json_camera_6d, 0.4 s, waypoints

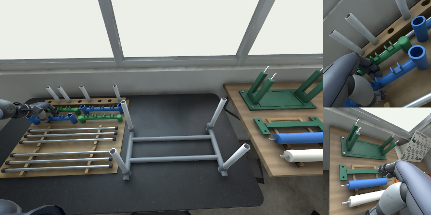R 470 20 338, 0 66 75, 56 -62 55, 96, tips 15 -12 123, 21 106 124, 4 106 125, -13 107 122, -28 104 102. L -568 57 705, 0 66 75, 3 75 -66, 26, tips 15 -26 124, 23 -67 125, 6 -68 125, -10 -40 66, -21 -39 59. Base. Head 6 49. Camera 610, 0 -66 -75
{"right": {"position": [0.470, 0.020, 0.338], "rotation": [-0.825, -0.425, 0.372, 0.565, -0.618, 0.546], "gripper": 0.096, "thumb": [0.015, -0.012, 0.123], "index": [0.021, 0.106, 0.124], "middle": [0.004, 0.106, 0.125], "ring": [-0.013, 0.107, 0.122], "little": [-0.028, 0.104, 0.102]}, "left": {"position": [-0.568, 0.057, 0.705], "rotation": [0.999, -0.024, 0.022, 0.033, 0.753, -0.657], "gripper": 0.026, "thumb": [0.015, -0.026, 0.124], "index": [0.023, -0.067, 0.125], "middle": [0.006, -0.068, 0.125], "ring": [-0.010, -0.040, 0.066], "little": [-0.021, -0.039, 0.059]}, "base": [0.000, 0.000, 0.000], "head": [0.098, 0.851]}

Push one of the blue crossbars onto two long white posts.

{"right": {"position": [0.470, 0.020, 0.338], "rotation": [-0.825, -0.425, 0.372, 0.565, -0.618, 0.546], "gripper": 0.096, "thumb": [0.015, -0.012, 0.123], "index": [0.021, 0.106, 0.124], "middle": [0.004, 0.106, 0.125], "ring": [-0.013, 0.107, 0.122], "little": [-0.028, 0.104, 0.102]}, "left": {"position": [-0.568, 0.056, 0.704], "rotation": [0.999, -0.024, 0.022, 0.033, 0.753, -0.657], "gripper": 0.002, "thumb": [0.015, -0.030, 0.124], "index": [0.024, -0.064, 0.125], "middle": [0.006, -0.058, 0.125], "ring": [-0.010, -0.040, 0.066], "little": [-0.021, -0.039, 0.059]}, "base": [0.000, 0.000, 0.000], "head": [0.100, 0.850]}
